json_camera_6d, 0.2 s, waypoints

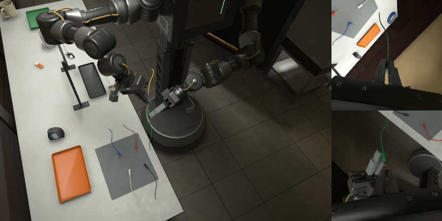R -74 -41 938, 51 54 67, -81 4 59, 7. L -54 16 949, -79 62 -1, 2 2 -100, 9. Camera 1113, 5 -55 -83
{"right": {"position": [-0.074, -0.041, 0.938], "rotation": [-0.293, 0.842, -0.453, -0.808, 0.035, 0.589], "gripper": 0.007}, "left": {"position": [-0.054, 0.016, 0.949], "rotation": [0.615, 0.788, 0.027, 0.022, 0.017, -1.000], "gripper": 0.009}}

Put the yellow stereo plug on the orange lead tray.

{"right": {"position": [-0.075, -0.053, 0.938], "rotation": [-0.292, 0.843, -0.452, -0.808, 0.035, 0.588], "gripper": 0.000}, "left": {"position": [-0.054, 0.016, 0.948], "rotation": [0.616, 0.787, 0.026, 0.021, 0.017, -1.000], "gripper": 0.000}}
